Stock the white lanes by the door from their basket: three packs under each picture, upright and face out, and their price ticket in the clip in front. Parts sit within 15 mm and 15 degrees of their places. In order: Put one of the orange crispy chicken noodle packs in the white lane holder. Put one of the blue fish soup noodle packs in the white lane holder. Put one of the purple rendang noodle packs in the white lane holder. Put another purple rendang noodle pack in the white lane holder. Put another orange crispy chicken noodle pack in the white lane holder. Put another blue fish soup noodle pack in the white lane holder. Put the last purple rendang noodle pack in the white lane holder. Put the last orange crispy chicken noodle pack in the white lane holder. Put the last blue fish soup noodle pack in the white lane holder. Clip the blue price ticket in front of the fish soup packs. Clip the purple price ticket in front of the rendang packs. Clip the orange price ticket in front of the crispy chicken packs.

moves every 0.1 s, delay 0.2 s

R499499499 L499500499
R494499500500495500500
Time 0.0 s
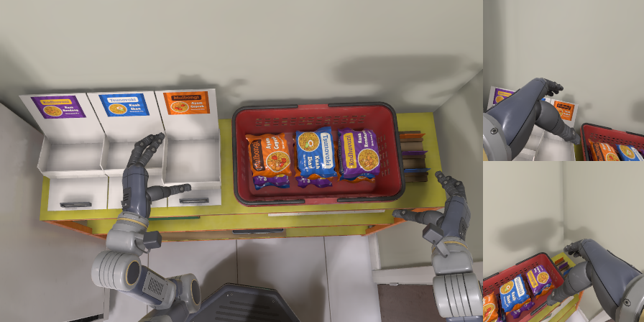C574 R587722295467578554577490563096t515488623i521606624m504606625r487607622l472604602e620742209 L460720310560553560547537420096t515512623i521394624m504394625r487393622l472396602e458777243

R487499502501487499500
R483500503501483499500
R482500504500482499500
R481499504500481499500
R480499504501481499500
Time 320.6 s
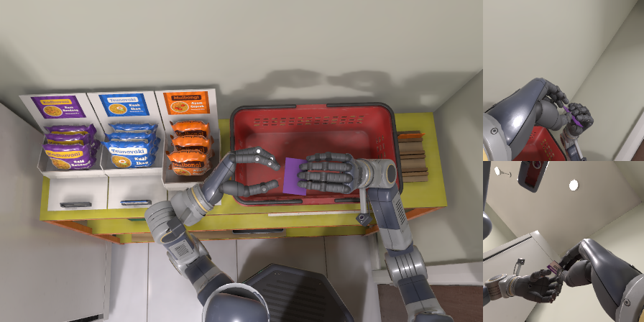C574 R526711300401484499516405475000t515540624i521554625m504552625r488549621l472550610e602794262 L510708301600501494494546411018t515470624i521437626m504437625r487436622l473434609e462796267

R501499498482497502500e495510486 L501499499519503499500
R501499498482497502500 L500499498518503499500
R500498498482497501500 L500499498518503499500
R501498499482497501500 L501500498519503499500
R501499499482497502500 L502500498519503499500
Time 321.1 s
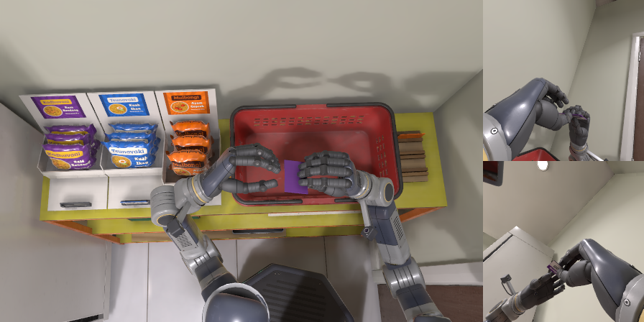C574 R526711300402481499519402510000t515540624i521554625m504552625r488549621l472550610e602799254 L510707301599502489491574433018t515470624i521437626m504437625r487436622l473434609e470800267

R501499498482497502500 L501499499518503499500
R501499498486498501500 L503499498515503499500e503498505
R501499498493499500500 L507500498508501499500
L511501498
L513502497500500500500
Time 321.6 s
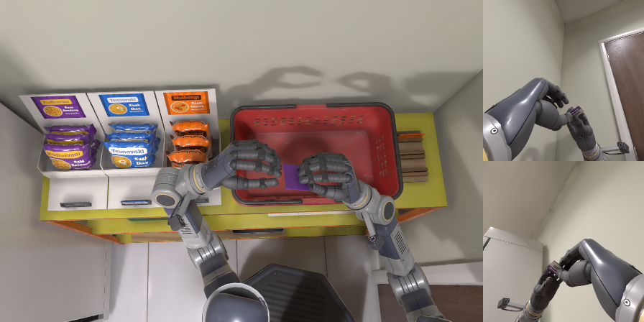C574 R526710300402479500519410539000t515540624i521554625m504552625r488549621l472550610e605801251 L511707301599504485490591459018t515470624i521437626m504437625r487436622l473434609e474799270

L513502497
L512501498
L509501498
hold
hold
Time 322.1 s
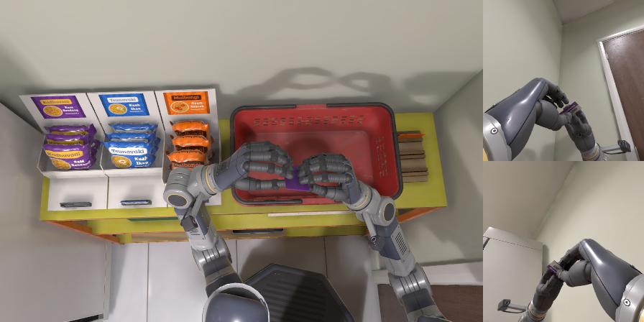C574 R526710300402479500519410540000t515540624i521554625m504552625r488549621l472550610e606801251 L517708300599504485490591460018t515470624i521437626m504437625r487436622l473434609e476801269

hold
L500499499t500495500i500506500m500505500r500506500l500504500
hold
L500499499i500507499r500506500l500504500
Lt500496500i500507499m500505500r500506500l500504500
Lt500496500i500506500m500505500r500506500l500504500
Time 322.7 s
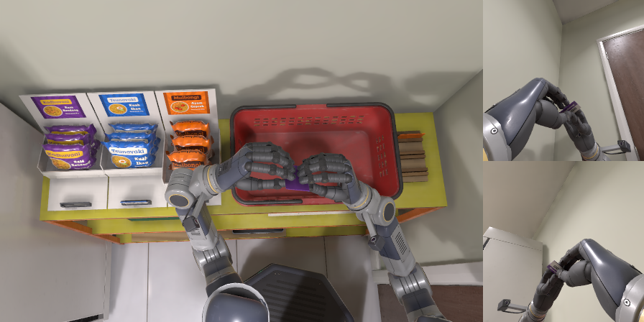C574 R526710300402479500519410540000t515540624i521554625m504552625r488549621l472550610e606801251 L518709300599504485490591460010t515466624i521442626m504441625r487441622l473438609e476801269

Lt500496500m500505500r500506500l500505500
Lt500496500i500503500m500505500l500505500
Lt500497499i500502499m500500499r500504499l500507500
Lt501493497i499504498m500500499l500506500
Lt501491496i499505497
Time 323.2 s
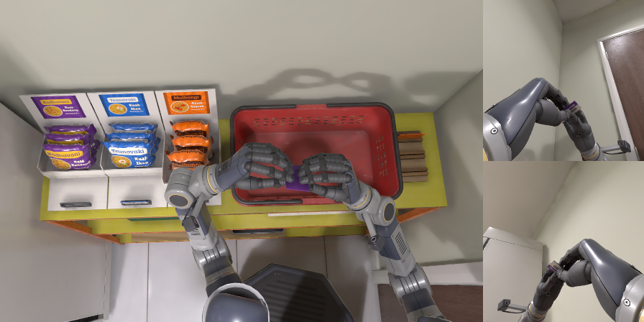C574 R526710300402479500519410540000t515540624i521554625m504552625r488549621l472550610e606801251 L517709300599504485490591460000t515462625i521447626m504448625r487449622l472444609e476801269

hold
Li500507498m500501500r501502500l500501500
R501500499
hold
Rt499506498i500496498m500499500 Lt500492498
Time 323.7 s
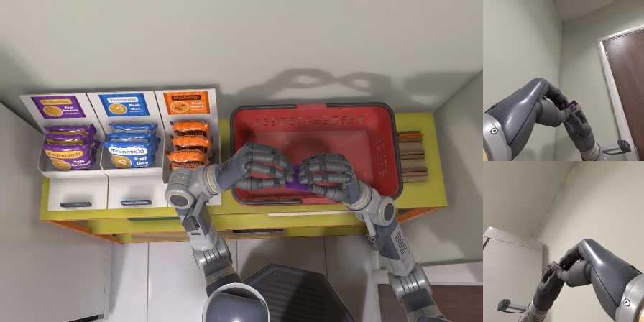C574 R526710300402479500519410540000t515540624i521554625m504552625r488549621l472550610e606801251 L518709300599504485490591460000t515461623i521447626m504448624r487451621l472450609e476801269

Rt500502499i500499499r500499500
Rt500499500i500501500m500501500r500501500l500501500
Rt500498500i500502500m500502500r500502500l500503500
Rt500497500i500504500m500504500r500504500l500504500
Rt500496500i500505500m500505500r500505500l500505500
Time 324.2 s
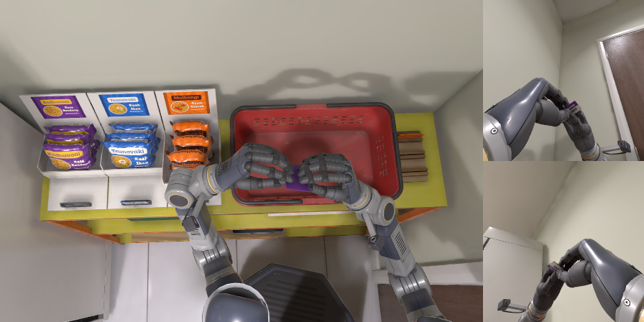C574 R526710300402479500519410540000t515539624i521555625m504553625r488550622l472551609e606801251 L517709300599504485490591459000t515461624i522448626m504448624r488452622l472450609e476801269

Rt500493500i500507500m500509500r500510500l500514500
Rr500507499l500511500
Rr500509500
Rr500505500l501503500
Rm500501500
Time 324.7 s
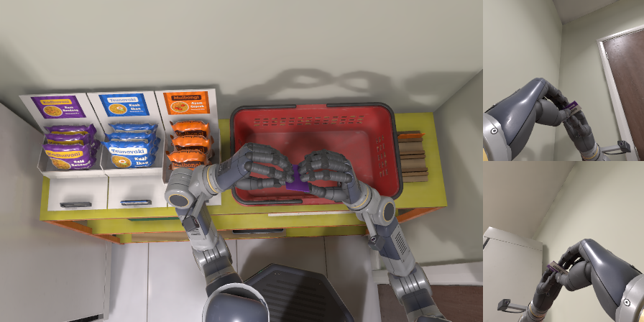C574 R526710300402479500519410540016t515532624i521562625m504562625r488559621l472564610e606801251 L517709300599504485490591460000t515461624i522448626m504448624r488451622l472450609e476801269

R503499498
R505500498
R509501498 L498499499
R513502498 L492500499500499501500
R520503497 L475506499496496506500
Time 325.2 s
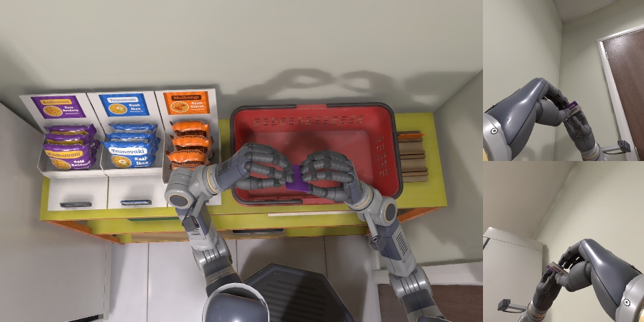C574 R528711300402479500519410540017t515531624i521563625m504563625r488564621l473566610e606801250 L517709300599504485490591460000t515461624i522448626m504448624r488451622l472450609e476801269

R525504496 L458513500492493511500
R529510495502500498500e513505485 L449517500491491514500
R530516495506500496500e512506483 L448518499491491514500
R521521495510500493500e506504488 L450517500491491514500
R511524495514501491500e503502494 L451517500491491514500
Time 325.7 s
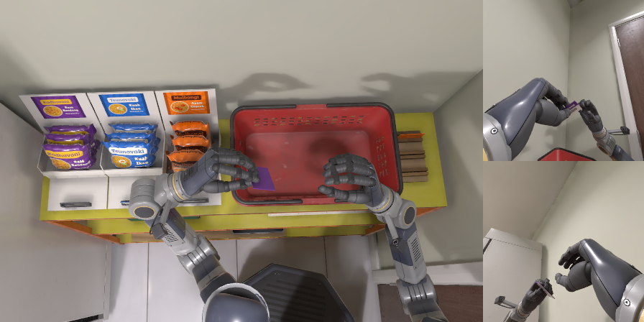C574 R540715298402481500517409538017t515531624i521563625m504563625r488564621l473566610e611803244 L498715301598519495481583448000t515461624i522448626m504448624r488451622l472450609e467799268

R505528494516501489500e503501495 L450518499491491514500
R504530492516501488500e503501494 L451518499491491514500t501492498r500502499e465483485
R504530489514501487500e505501494 L454517497494489514500e464485472
R504530488513501486500 L457516496496486513500e467487463
R504531487512501485500 L459516495497485513500e475489465
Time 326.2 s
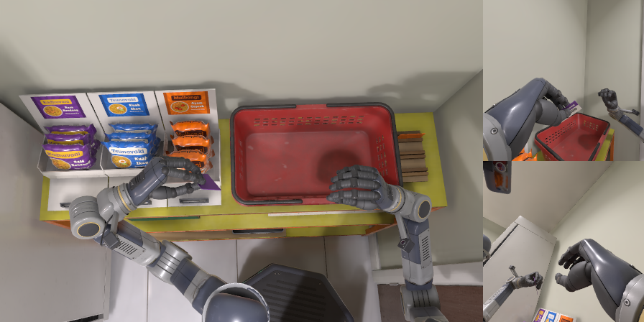C574 R545730295400500500500401512017t515531624i521563625m504563625r488564621l473566610e613805239 L470726302590543506473567431000t515461624i522448626m504448624r488451622l472450609e450791263

R505533487512501485500 L459517495497486513500e482490475
R505533485512501485500 L459518496497486513500e488492482
R503533484512501485500 L460518496497485512500e491494485
R502532482512501485500 L460518495498485512500e492495485
R502531481512502485500 L460519495498486513500e493495485
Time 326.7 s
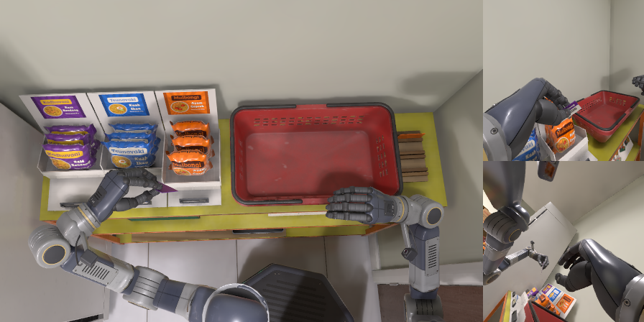C574 R547749288404527505473404490017t515531624i521563625m504563625r488564621l473566610e615806233 L446737300573563525479556420000t516461624i522448626m504448624r487452622l472450609e437785247

R501532480512502485500 L460519496496486513500
R502534480512502485500 L460520497495487513500
R504538480511502485500 L460521497494489514500
R506542481509502485500 L460521498493490515500
R510545482500504486500 L460522499492491515500
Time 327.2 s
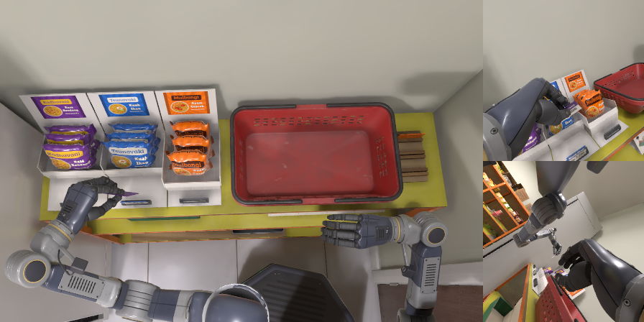C574 R548768279415549518447420471017t515531624i521563625m504564625r488564621l473566610e611810223 L423749299548580535488546412000t516461624i522448626m504448624r487452622l472450609e434782240

R513548484491506488500 L461523499491491515500
R514549486488506490500 L461523499491491515500
R515549487488506490500 L461523500492491515500
R516549488489506490500 L461524500492491515500
R516550487489505491500 L464524500492491515500
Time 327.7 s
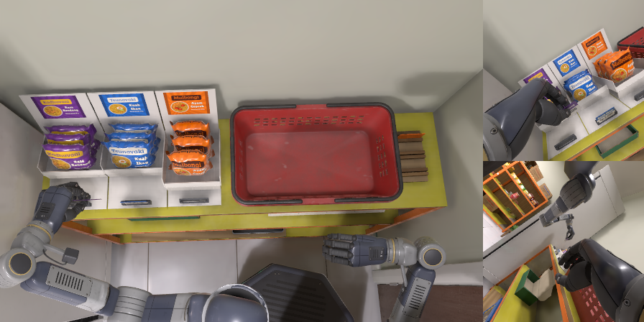C574 R555795271430568520429432483017t515531624i521563625m504564625r488564621l473566610e592811206 L399762298519594527494528404000t516461624i522448626m504448624r487452622l472450609e430777236

R516550487489505491500 L472522500494493512500
R516549488489505490500 L482521500496495508500e505507502
R516549488489506490500e496496488 L492521500r501503498e508512507
R515546489490506491500 L498520500
R510529493494503494500 L501512499
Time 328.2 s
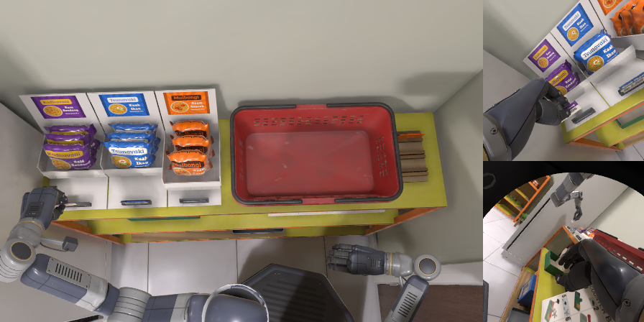C574 R563823264445582511417444504017t515531624i521563625m504564625r488564621l473566610e578808198 L383775298497599516501516401000t516461624i522448626m504448624r487452622l472450609e431778235

L501503499t501492497r500501499
hold
R500499500500500500500
hold
hold
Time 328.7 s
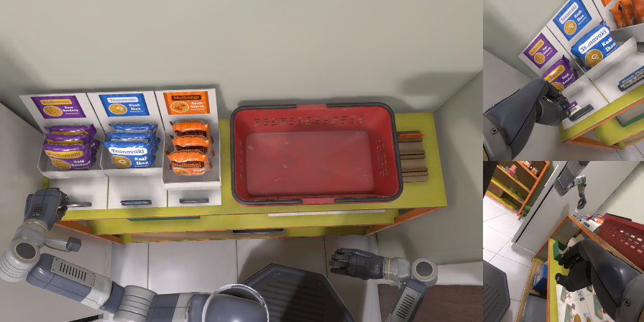C574 R567834261451587507414450511017t515531624i521563625m504564625r488564621l473566610e577807195 L382780298496599516501516401000t516461624i522448626m504448624r488452621l472450609e433781236

hold
R500499501 L501498500
hold
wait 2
L500504500500500498500
L500510500500500496500
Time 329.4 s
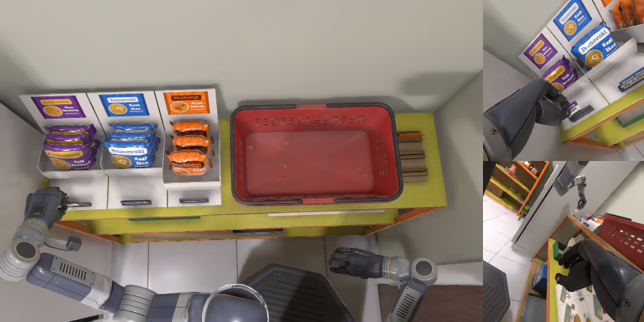C574 R567833262451587507414450511017t515531624i521563625m504564625r488564621l473566610e578807195 L383780299496599516501516401000t516461624i522448626m504448624r488452621l472450609e433781236

L501513500
L501513500
R501500499 L501512499
L501511499e505506504
L500508500e505505507
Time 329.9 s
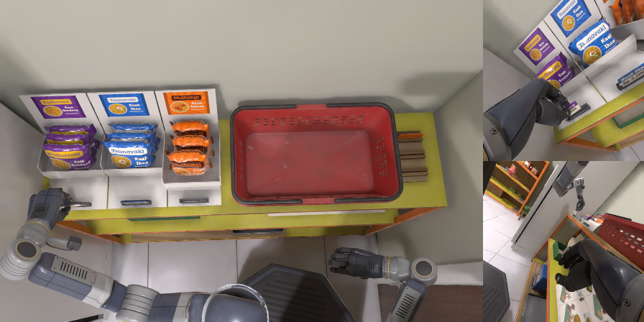C574 R567833262451587507414450511017t515531624i521563625m504564625r488564621l473566610e578807195 L383786299500599516502516401000t516461624i522448626m504448624r488452621l472450609e434783236

L501505502r500501500e504503508
L502502503501500500500
L503500504
L504499503501500500500
L506499502
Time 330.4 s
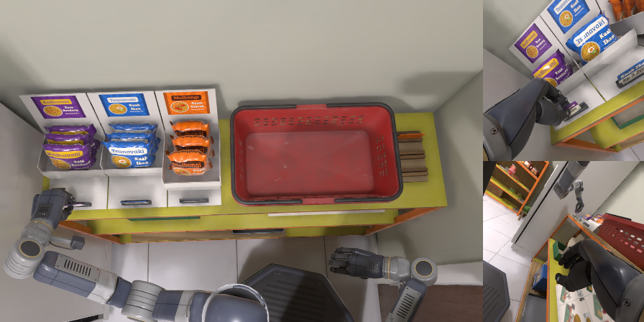C574 R567834262451587507414450511017t515531624i521563625m504564625r488564621l473566610e578807195 L383790300500599517502517401000t516461624i522448626m504448624r487451621l472450609e437785239

L507499501501502500500
L506499500500504500500
L503500500500509499500
L500501500500514497500
L498502500501513494500
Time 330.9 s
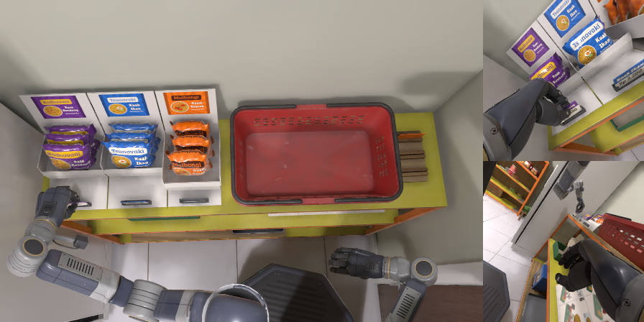C574 R567834262451587507414450511017t515531624i521563625m504564625r488564621l473566610e578807195 L385789301501598518498518402000t516461624i522448626m504448624r487451621l472450609e438786239

L497503500501508491500
L496504499501503491500
L497505498501500493500t500493498
L498505499501497495500
L499504499501494497500
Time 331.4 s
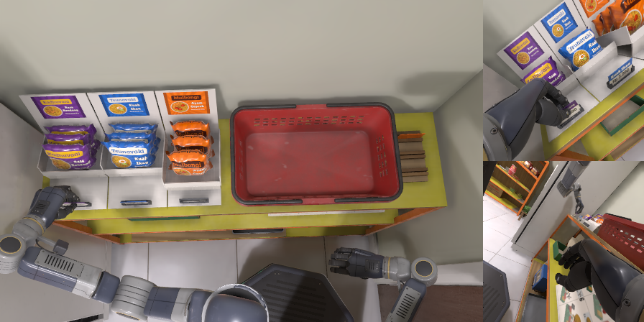C574 R567834262451587507414450511017t515531624i521563625m504564625r488564621l473566610e578807195 L384792302517597518485521403000t516461624i522447626m504448624r487452621l472450609e432779242

L500504499500493499500
L500503498500493500500
L500502498500495500500
hold
hold
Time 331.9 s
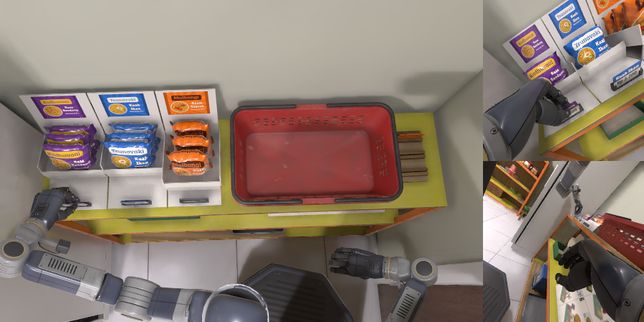C574 R567834262451587507414450511017t515531624i521563625m504564625r488564621l473566610e578807195 L383794302519596521496522403000t516461624i522448626m504448624r487451622l472450609e434781241

L500501498t500495498i499505498
Lt500498500i500502500r500501500
L500500497t500501500i500499500m500499500r500499500l500499500
L501498496t500502500i500498500m500498500r500498500l500497500
L501496496t500504500i500496500m500496500r500496500l500496500
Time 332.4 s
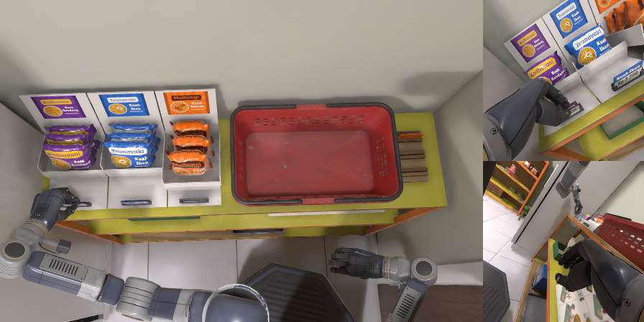C574 R567834262451587507414450511017t515531624i521563625m504564625r488564621l473566610e578807195 L383794301518596521496522403000t516461624i522447626m504448625r487450622l472450609e434782241

L501493495t500505500i500499498m500495500r500497499l500495500
L501487495t500507500i500488498m500492500r501491499l500490500
L501480495i500487497m500493501l502492500
L500470495t499503500i499488498r500491500l501493500
L504464496i499498500l500494500
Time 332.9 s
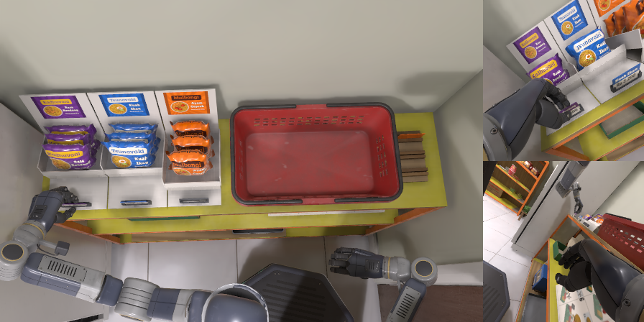C574 R567834262451587507414450511017t515531624i521563625m504564625r488564621l473566610e578807195 L384790300518596521497522402012t516468624i522441625m504440624r487443621l472441609e434781240

L522470502i500503501
L542479509500501499500i500504501m500499500r500499500e509514502
L551484513500501498500
L551485513
L551485512501501498500
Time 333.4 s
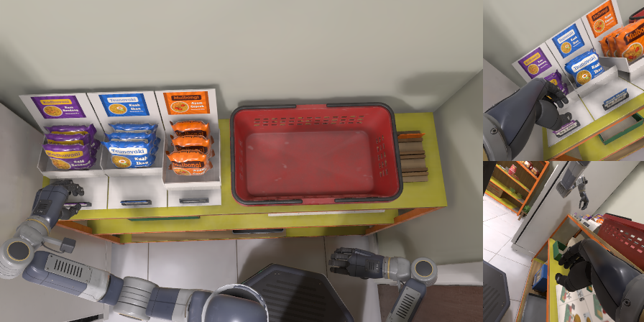C574 R567834262451587507414450512017t515531624i521563625m504564625r488564621l473566610e578807195 L395776302519596521496522402018t515470624i521436625m504437625r487436621l472434609e433781241

L550485512
L551485512501501498500
L551485512e508507507
L551486511500501498500e503503500
L551487511500501498500e502501500
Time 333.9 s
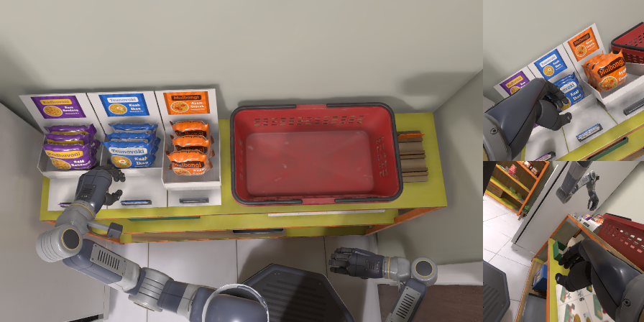C574 R567834262451587507414450511017t515531624i521563625m504564625r488564621l473566610e578807195 L423768309521595522496523403018t515470624i521436625m504436625r487436621l472434609e440788246

L551488510e500500499
L552489510501501498500e500499503
L553490509e498496505
L554491509500502500500e494492508
L554493508499504503500e489485510
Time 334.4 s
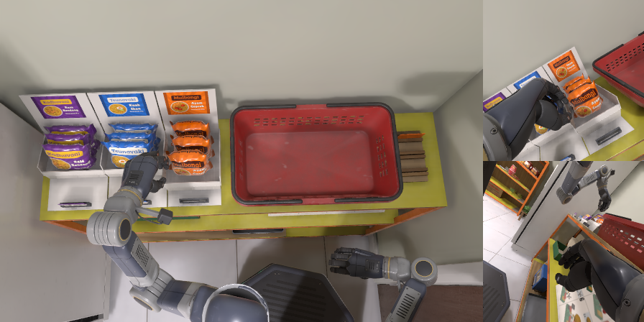C574 R567834262451587507414450512017t515531624i521563625m504564625r488564621l473566610e578807195 L451762316524595521495523403018t515470624i521436625m504436625r487436621l472434609e441789247

L554494508498505504500e488480516
L554495508498505505500e492479525
L554496507498505505500e495478532
L555497506499505505500e493472532
L555499506499505505500e498469535
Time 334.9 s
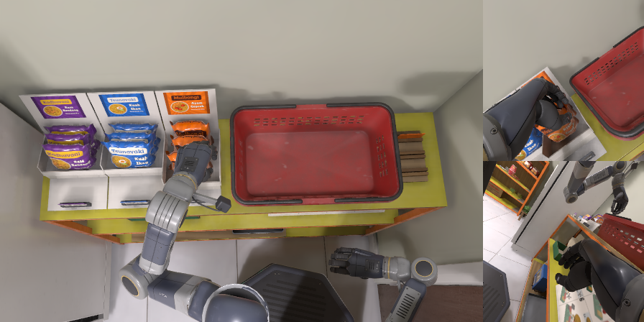C574 R567834262451587507414450511017t515531624i521563625m504564625r488564621l473566610e578807195 L480759321518597517486519403018t515470624i521436625m504436625r487436621l472434609e436780255

L554500505498505505500e508471542
L555500506498506504500e517474546
L555500507498505505500
L555499507498505505500
L555500506499505505500
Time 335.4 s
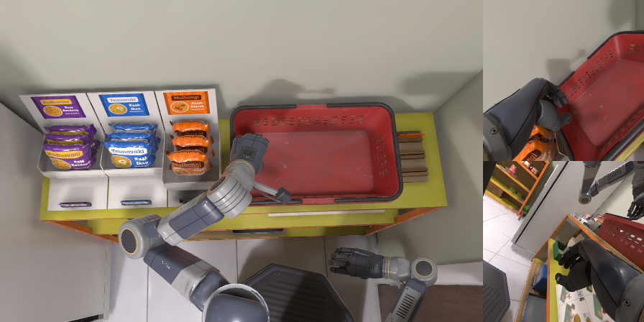C574 R567834262451587507414450512017t515531624i521563625m504564625r488564621l473566610e577807195 L509759325511599511475514404018t515470624i521436625m504436625r487436621l472434609e438765277

L554500507499505504500
L553500508498501502500e540480531
L553501508498497500500e543482527
L553501509499495498500e545487522
L553501509499495498500e547490518
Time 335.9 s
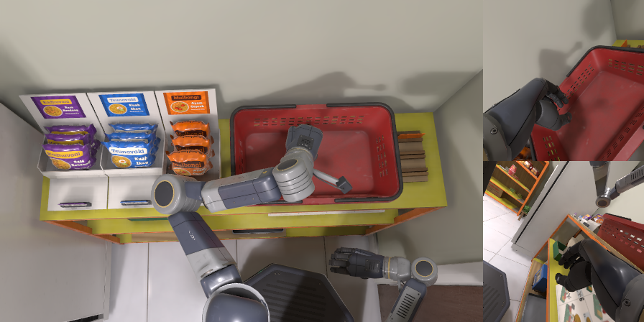C574 R567833262451587507414450511017t515531624i521563625m504564625r488564621l473566610e577807195 L538759330504600507469507405018t515470624i521436625m504436625r487436621l472434609e459752299

L553501510498495498500e548489514
L552501510498495497500e548492509
L552501511499494497500e547490506
L552502511498494498500
L552501511498495498500
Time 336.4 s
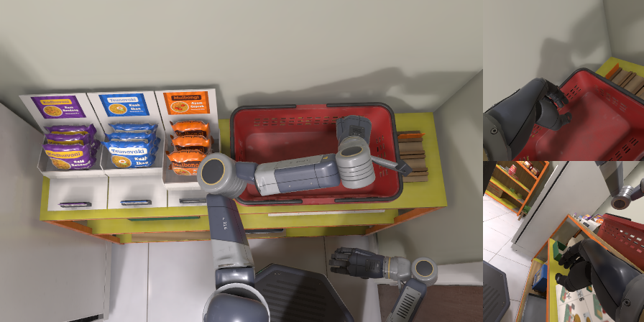C574 R567833262451587507414450511017t515531624i521563625m504564625r488564621l473566610e577806195 L568760336507600503479505402018t515470624i521436625m504436625r487436621l472434609e485745309

L551501511499495497500
L551502511499494497500
L550504512498494497500
L547512512499495498500
L541523513499496498500
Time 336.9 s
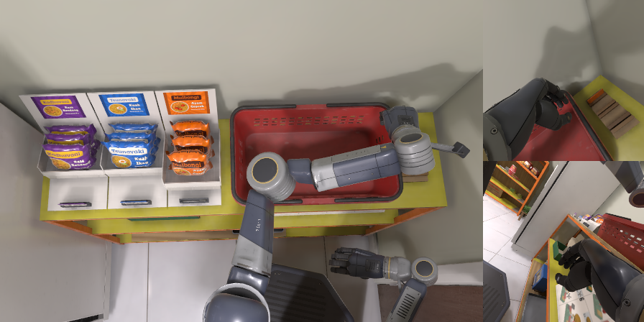C574 R567834262451587507414450511017t515531624i521563625m504564625r488564621l473566610e577807195 L596762342510599500490501401018t515470624i521436625m504436625r487436621l472434609e512740307

L528537512
L514544511
L504530507
L499510502
L498500499
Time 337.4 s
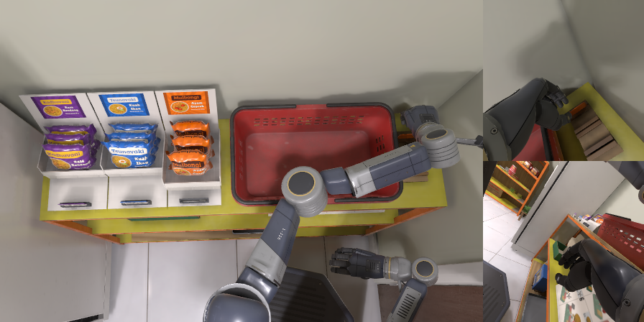C574 R567834262450587507414450511017t515531624i521563625m504564625r488564621l473566610e577807195 L613778349512599499494499400018t515470624i521436625m504436625r487436621l472434609e531743300

hold
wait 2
L498500499
L497500499
hold
hold
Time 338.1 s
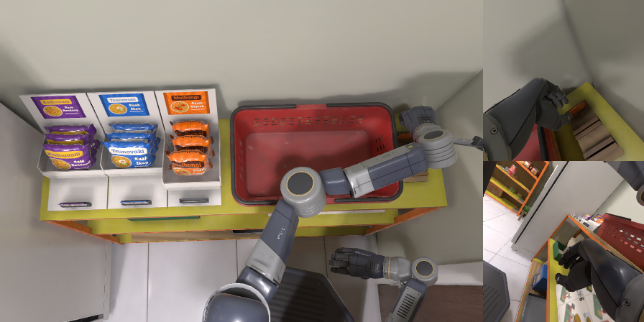C574 R567834262450587507414450512017t515531624i521563625m504564625r488564621l473566610e577807195 L613779349512599499494500400018t515470624i521436625m504436625r487436621l472434609e530745300

hold
L503509504
L506519508500499499500
L507521507
L504518505500499499500
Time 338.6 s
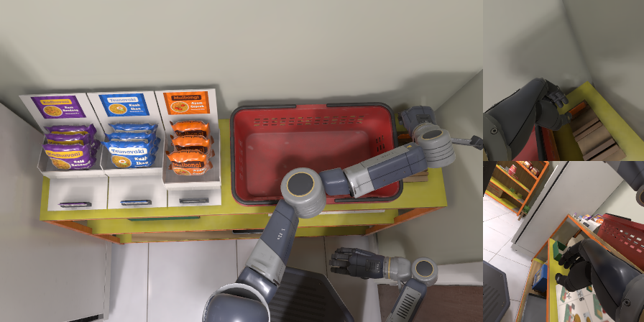C574 R567834262451587507414450511017t515531624i521563625m504564625r488564621l473566610e577807195 L613782350512599499494500400018t515470624i521436625m504436625r487436621l472434609e531745299

L502514502
L500511500
L499510499
L499510499
hold
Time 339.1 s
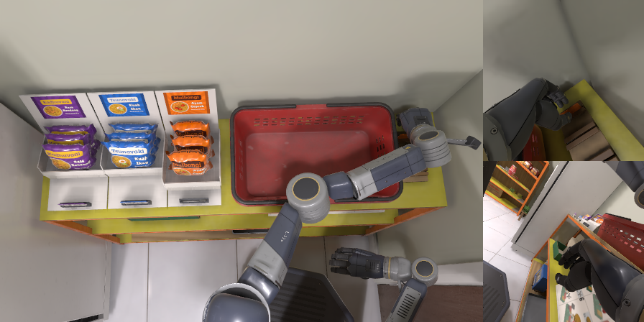C574 R567834262451587507414450511017t515531624i521563625m504564625r488564621l473566610e577807195 L615791352514599499495500400018t515470624i521436625m504436625r487436621l472434609e534749297

L499501499
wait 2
Lt500495500i500504500m500505500r500504500l500505500
hold
Li500504500m500505500r500504500l500505500
Lt500496500i500505500m500505500r500505500l500505500
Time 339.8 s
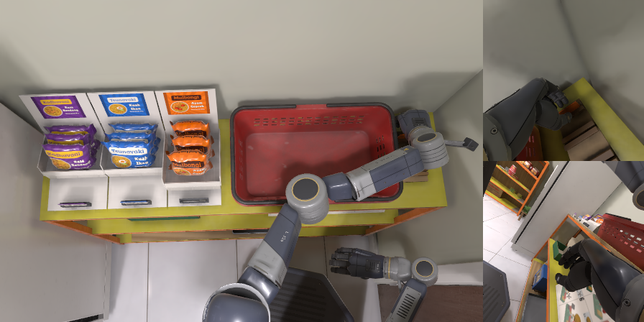C574 R567834262451587507414450511017t515531624i521563625m504564625r488564621l473566610e577807195 L615793352513599499496500400017t515469624i521437625m504437625r487437621l472435609e533750297

Lt500496500m500505500l500505500
Lt500496500i500505500m500505500r500505500l500505500
Lt500496500i500505500m500505500r500505500l500505500
Lt500495500i500505500r500505500
Lt500499499i500501499m500501499r500506500l501505500
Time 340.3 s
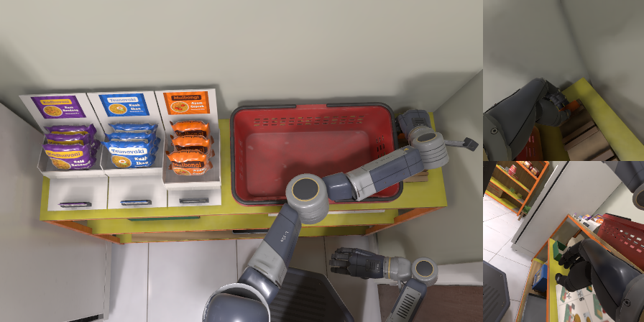C574 R567834262451587507414450511017t515531624i521563625m504564625r488564621l473566610e577807195 L615793352513599499496500400002t515462624i521444625m504446626r487444621l472443609e533750297

Lt501494498i500502499m500501499
Lt501490496i500504498m500502498
Ll500501500
Lt501490497i499505498m500503499r501503499l500501500
hold
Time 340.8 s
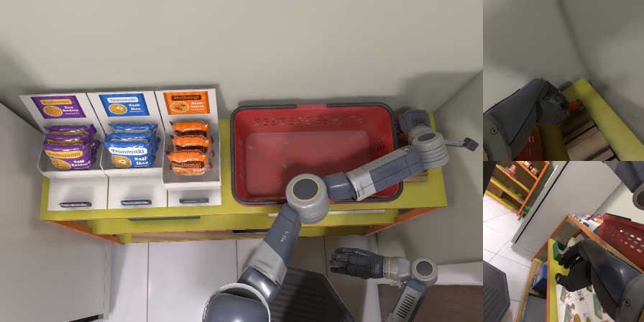C574 R567834262451587507414450511017t515531624i521563625m504564625r488564621l473566610e577807195 L615793352513599499495500400000t515460624i521446625m504448625r487450622l473449609e533750297

hold
hold
hold
L499497499
L499494499e499494501
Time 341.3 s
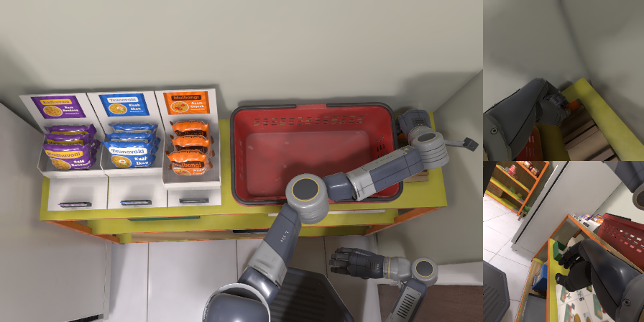C574 R567834262451587507414450511017t515531624i521563625m504564625r488564621l473566610e577807195 L615793352513599499495500400000t515460624i520447625m504448625r487451622l473450609e533750297

L499491499
L499488500
L499484499
L499476499
L499468499
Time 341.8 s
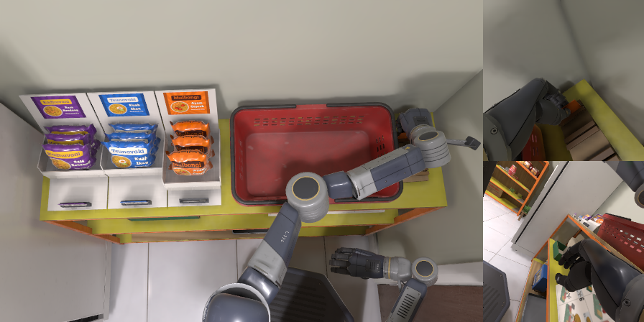C574 R567834262451587507414450511017t515531624i521563625m504564625r488564621l473566610e577807195 L615790352514599499495500400000t515460624i520446625m504448625r487451622l473450609e533748297

L499472499
L499486499
hold
hold
R493478504505498503500 L493478492
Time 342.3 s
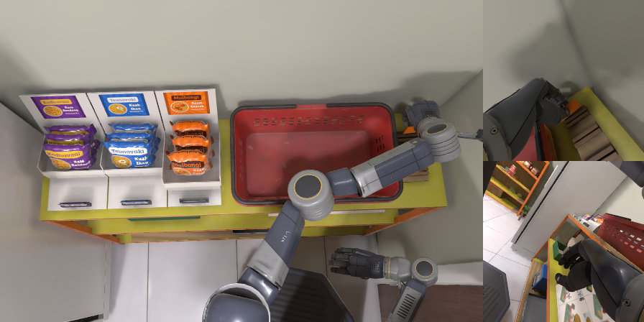C574 R567834262450587507414450511017t515531624i521563625m504564625r488564621l473566610e577807195 L615778352513599499496500400000t515460624i520446625m504449625r488452622l473450609e534742298

R486457509509495507500 L486457485
R483449510511494509500 L480449483501500499500e481482512
R483449510511494509500e508504506 L476454483500500497500e477484513
R484448511511494509500e520506515 L470460485499499491500
R484448512511494509500 L464465485498497485500t500491497m500502499
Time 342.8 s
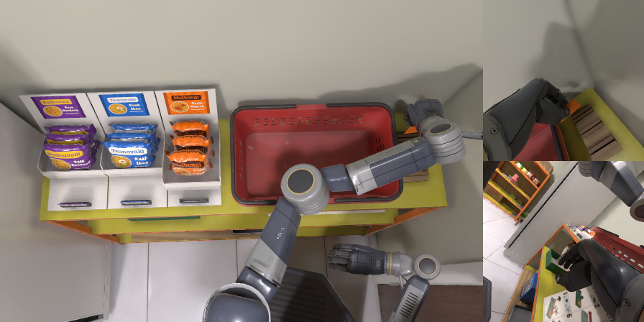C574 R562819265443581513418442501017t515531624i521563625m504564625r488564621l473566610e581808197 L611764347514599500496501400000t515460624i520446625m504449625r488452622l473450609e529737301

R483449511511494510500 L460470485498497482500
R484449511512494510500 L458471484498497481500
R485449511513493511500 L457472484498497482500e454517507
R485450512513493512500 L457473483497497482500e458518503
R487450514513493512500 L457475483497498481500e462520499
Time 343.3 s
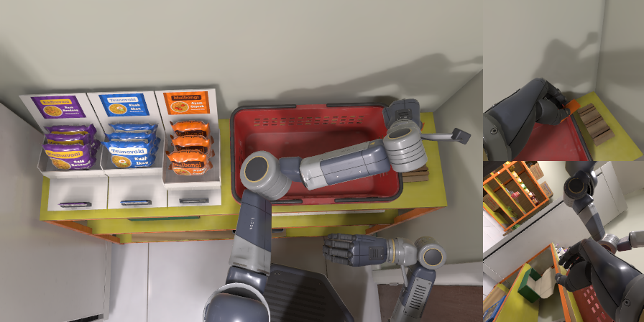C574 R553791272429567521430432479017t515531624i521563625m504564625r488564621l473566610e594811207 L593745339540592500500500400000t515460624i520446625m504449625r488452622l473450609e507741308

R488451515513493511500 L458476482497498481500e463522497
R491455515513493511500 L458478481497498481500
R493459515514493512500 L458479481497498482500
R495460516514493513500 L459480481497498482500
R495461515514493512500 L459482480497498481500
